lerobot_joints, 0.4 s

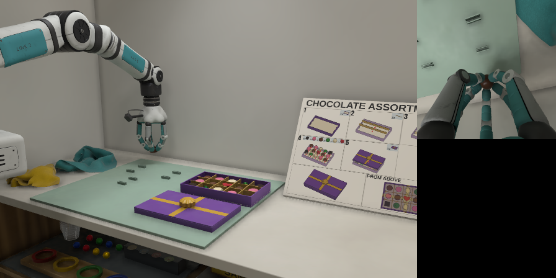R joints -17 68 47 0 65 -13, 758 209 74, 0 0 -100, 87 49 0, 21, tips 0 -19 146, 19 -6 147, 11 16 146, -11 14 147, -17 -5 147. Torso joints 734. Base. Camera -159 -847 401, 74 64 -21, 65 -76 -1
{"j1.pos": -16.5, "j2.pos": 67.5, "j3.pos": 46.9, "j4.pos": 0.1, "j5.pos": 65.3, "j6.pos": -12.9, "grip.pos": 13, "thumb_x.pos": 0.0, "thumb_y.pos": -18.6, "thumb_z.pos": 146.3, "index_x.pos": 18.7, "index_y.pos": -5.8, "index_z.pos": 146.5, "middle_x.pos": 11.5, "middle_y.pos": 15.7, "middle_z.pos": 146.4, "ring_x.pos": -10.7, "ring_y.pos": 14.5, "ring_z.pos": 146.6, "little_x.pos": -16.8, "little_y.pos": -5.5, "little_z.pos": 146.9, "t1.pos": 733.8, "forward.pos": 0.0, "left.pos": 0.0, "turn_left.pos": 0.0}

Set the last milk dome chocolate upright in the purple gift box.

{"j1.pos": -9.3, "j2.pos": 58.6, "j3.pos": 63.9, "j4.pos": 0.0, "j5.pos": 57.5, "j6.pos": -20.1, "grip.pos": 4, "thumb_x.pos": 0.0, "thumb_y.pos": -11.1, "thumb_z.pos": 142.6, "index_x.pos": 7.7, "index_y.pos": -2.2, "index_z.pos": 141.1, "middle_x.pos": 5.5, "middle_y.pos": 7.7, "middle_z.pos": 141.4, "ring_x.pos": -4.3, "ring_y.pos": 5.9, "ring_z.pos": 140.9, "little_x.pos": -4.9, "little_y.pos": -1.7, "little_z.pos": 140.7, "t1.pos": 733.8, "forward.pos": 0.0, "left.pos": -0.2, "turn_left.pos": 0.0}
